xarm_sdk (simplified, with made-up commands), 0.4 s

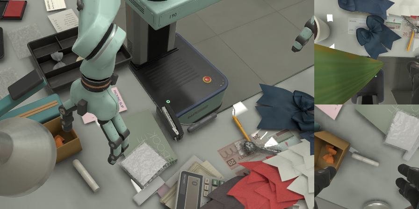R 514 -691 152, 7 -22 -97, 92 40 -3, 122, tips 0 -73 177, 15 72 178, -15 72 178. L 636 -37 264, 0 0 -100, 0 -100 0, 152, tips 0 92 177, 15 -91 178, -15 -91 178. Camera 907 -821 838, -45 38 -81, 59 81 5
right.set_servo_cartesian([513.8, -691.4, 152.2, -178.2, 13.4, 113.9])
right.set_gripper_position(683)
right.move_thumb(0.0, -72.6, 176.8)
right.move_index(15.2, 72.2, 177.9)
right.move_middle(-15.2, 72.2, 177.9)
left.set_servo_cartesian([635.7, -37.2, 264.4, 180.0, 0.0, 0.1])
left.set_gripper_position(850)
left.move_thumb(0.0, 92.1, 176.6)
left.move_index(15.2, -90.6, 178.0)
left.move_middle(-15.2, -90.6, 178.0)

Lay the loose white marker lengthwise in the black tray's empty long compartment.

right.set_servo_cartesian([540.4, -706.9, 135.0, -180.7, 16.9, 95.8])
right.set_gripper_position(687)
right.move_thumb(0.0, -73.5, 177.3)
right.move_index(15.2, 72.0, 177.6)
right.move_middle(-15.2, 72.0, 177.6)
left.set_servo_cartesian([635.5, -37.3, 264.6, 180.0, 0.0, 0.1])
